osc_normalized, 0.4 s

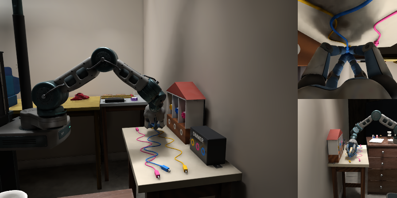R 619 108 48, 4 72 -70, -68 53 51, 6, tips 0 -17 156, 19 0 155, 0 7 157, -10 0 157. Base. Camera 515 -1008 371, 7 98 -17, 100 -7 0

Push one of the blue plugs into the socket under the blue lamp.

[0.053, -0.084, 0.090, 0.026, -0.002, -0.447, 1.00, 0.000, -0.035, 0.017, 0.051, 0.000, 0.039, 0.000, 0.051, 0.050, -0.054, 0.000, 0.044, 0.000, 0.000, 0.000]
